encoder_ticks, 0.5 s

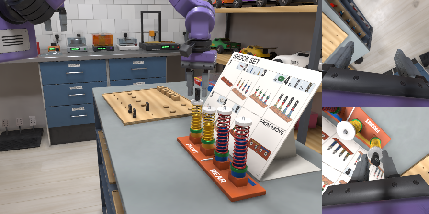R joints 140 27 -57 97 45 -51 -79, 293 -646 996, 0 0 -100, -17 99 0, 32. L joints 155 13 23 102 -4 -72 49, 490 166 1153, 0 0 -100, 0 100 0, 94. Torso joints 837. Base. Camera -474 -966 1220, 82 48 -31, 50 -86 0
3635,2358,1401,3151,2554,1470,1153,32,3812,2199,2310,3206,2002,1228,2600,94,837,0,0,2048

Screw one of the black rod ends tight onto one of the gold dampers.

3700,2398,1424,3148,2423,1497,797,0,3811,2199,2310,3206,2002,1229,2600,94,837,0,0,2048
